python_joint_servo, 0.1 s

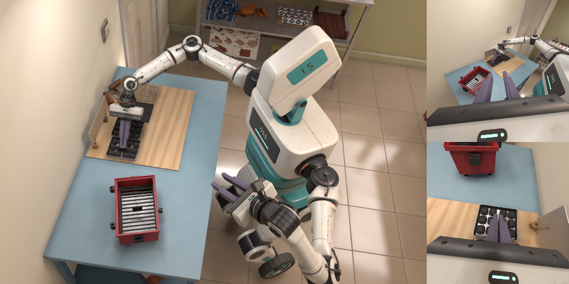R joints 95 62 -111 74 -46 52 -65, 587 -324 47, 33 55 -77, 86 -51 0, 3. L joints 87 59 -31 97 -52 91 -3, 409 189 444, 20 -85 -49, -91 -35 23, 30. Torso joints 288. Base. Camera 742 697 1434, -30 -52 -80, -91 40 8
right.servo_j([1.661, 1.074, -1.937, 1.299, -0.803, 0.905, -1.138])
right.gripper.move(0.003)
left.servo_j([1.511, 1.026, -0.532, 1.696, -0.914, 1.585, -0.059])
left.gripper.move(0.030)
torso.move(0.288)
base.move(0.000, 0.000, 0.000)

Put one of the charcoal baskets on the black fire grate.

right.servo_j([1.677, 1.077, -1.937, 1.307, -0.811, 0.915, -1.123])
right.gripper.move(0.000)
